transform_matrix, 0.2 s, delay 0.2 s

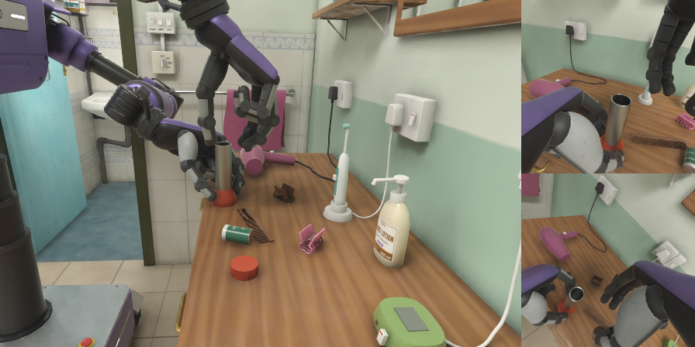R 742 -269 197, -18 -4 -98, 92 34 -18, 56, tips 26 40 217, 42 123 219, 10 123 219, -17 71 114, -38 69 102. L 721 -175 32, 39 -54 -74, -82 -57 -1, 49, tips 32 -45 217, 42 -115 219, 11 -125 218, -18 -75 98, -39 -73 89. Camera 745 -990 364, 9 94 -33, 100 -8 3
right matrix: -0.341 0.923 -0.177 0.742 0.940 0.339 -0.042 -0.269 0.021 -0.181 -0.983 0.197; gripper: 0.056; thumb: 0.026 0.040 0.217; index: 0.042 0.123 0.219; middle: 0.010 0.123 0.219; ring: -0.017 0.071 0.114; little: -0.038 0.069 0.102
left matrix: 0.419 -0.821 0.387 0.721 -0.615 -0.571 -0.544 -0.175 0.668 -0.010 -0.744 0.032; gripper: 0.049; thumb: 0.032 -0.045 0.217; index: 0.042 -0.115 0.219; middle: 0.011 -0.125 0.218; ring: -0.018 -0.075 0.098; little: -0.039 -0.073 0.089

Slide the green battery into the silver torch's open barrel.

right matrix: -0.587 0.800 -0.119 0.745 0.808 0.587 -0.040 -0.331 0.038 -0.120 -0.992 0.171; gripper: 0.055; thumb: 0.027 0.041 0.218; index: 0.041 0.122 0.219; middle: 0.011 0.122 0.219; ring: -0.018 0.070 0.116; little: -0.037 0.068 0.104
left matrix: 0.427 -0.820 0.380 0.720 -0.616 -0.572 -0.542 -0.174 0.662 -0.003 -0.750 0.023; gripper: 0.034; thumb: 0.029 -0.075 0.209; index: 0.039 -0.100 0.215; middle: 0.011 -0.112 0.215; little: -0.038 -0.072 0.089
